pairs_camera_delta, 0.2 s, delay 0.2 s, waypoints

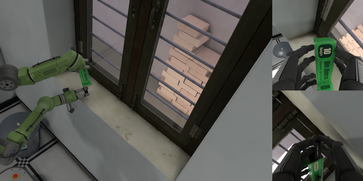R -302 8 1357, 65 -25 72, -70 16 69, 0, tips 18 -5 147, 18 6 148, -18 17 147, -18 -16 146. L -338 -140 1338, -13 2 99, 97 -19 13, 48, tips 19 48 146, 18 -16 147, -18 -14 147, -18 50 147. Camera 1069, 15 -69 -71

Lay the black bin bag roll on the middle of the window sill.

R: position x=+26 y=+22 z=-12 rotation rx=-9.9 ry=-0.3 rz=-8.4 thumb thumb_x=+0 thumb_y=+13 thumb_z=-7 index index_x=+0 index_y=-20 index_z=-11 middle middle_x=+0 middle_y=-18 middle_z=-7 ring ring_x=+0 ring_y=+17 ring_z=-7 | L: position x=-11 y=-1 z=+19 rotation rx=-9.7 ry=+0.2 rz=-8.3 grip=-14 thumb thumb_x=+0 thumb_y=-11 thumb_z=+0 index index_x=+0 index_y=+14 index_z=-6 middle middle_x=+0 middle_y=+14 middle_z=-6 ring ring_x=+0 ring_y=-12 ring_z=+0
